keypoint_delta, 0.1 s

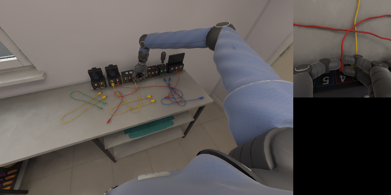R -77 678 803, -21 98 5, -94 -18 -28, 2, tips 0 -15 159, 15 8 161, -15 12 161. Base. Head -19 49. Camera 719, 0 76 65, 100 0 0

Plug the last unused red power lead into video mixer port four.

R499499503497498497505500500t500518488i500484491m500485492 B500500500
